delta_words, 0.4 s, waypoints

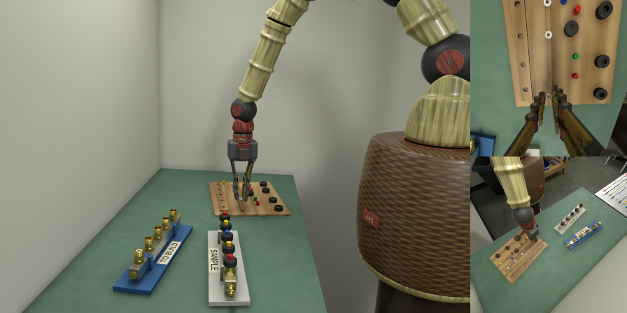R 33 431 1227, 0 100 0, 99 0 13, 13. Base. Camera 1333, 1 24 97, 100 -3 0

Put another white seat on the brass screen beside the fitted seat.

R left 40 up 55 near 68 ccw 8 close 2 B500500500
